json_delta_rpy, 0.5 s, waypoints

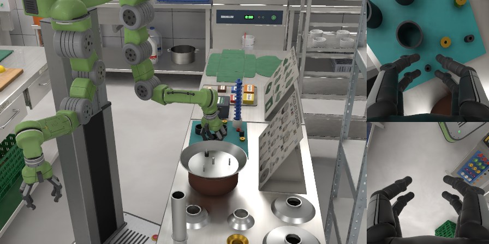R 174 -546 197, 0 0 -100, 53 85 0, 60, tips 18 -38 147, 18 38 147, -18 38 147, -18 -38 147. L 422 252 64, 1 25 -97, 100 -8 -1, 29, tips 18 22 146, 18 -23 147, -18 -22 146, -18 22 146. Base. Camera 1198 -1354 1149, -44 76 -48, 87 49 -3

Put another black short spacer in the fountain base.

{"right": {"position": {"x": -0.5, "y": 0.1, "z": 0.1}, "thumb": {"thumb_x": 0.0, "thumb_y": 0.1, "thumb_z": 0.0}, "index": {"index_x": 0.0, "index_y": 0.6, "index_z": 0.0}, "middle": {"middle_x": 0.0, "middle_y": 0.6, "middle_z": 0.0}, "ring": {"ring_x": 0.0, "ring_y": -0.6, "ring_z": 0.0}}, "left": {"position": {"x": 0.3, "y": -0.4, "z": -6.0}, "rotation": {"roll": 0.1, "pitch": -0.4, "yaw": -0.2}, "thumb": {"thumb_x": 0.0, "thumb_y": -0.4, "thumb_z": -0.1}, "index": {"index_x": 0.0, "index_y": 0.5, "index_z": -0.1}, "middle": {"middle_x": 0.0, "middle_y": -0.3, "middle_z": 0.1}, "ring": {"ring_x": 0.0, "ring_y": -0.1, "ring_z": 0.0}}, "base": {"forward": -0.1, "left": 0.0, "turn_left": 0.0}}
